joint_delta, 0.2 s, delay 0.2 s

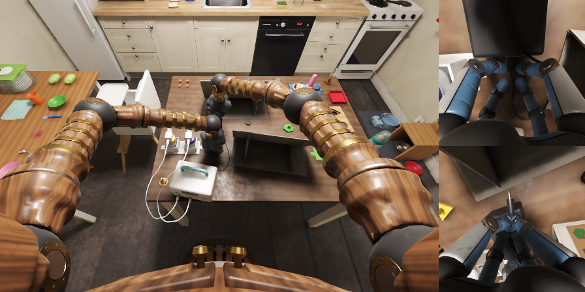R joints 6 71 -102 48 76 -60 -154, 850 9 93, 17 4 -98, -91 -38 -17, 0, tips 0 -8 181, 8 0 183, -2 8 183, -10 -1 184. L joints 23 70 -118 86 -126 59 33, 684 34 33, 24 0 -97, 64 -75 16, 28, tips 0 25 178, 26 0 178, 0 -23 179, -22 0 179. Torso joints 587. Base. Head 0 57. Camera 105 1 937, 54 0 -84, 0 -100 0

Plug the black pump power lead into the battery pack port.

R490492497481497507496500t500529480i454500467m501453467r546501466 L501500500501501500499499t500498501i496501501m500499500r500500500 T499 B500500500 E499500
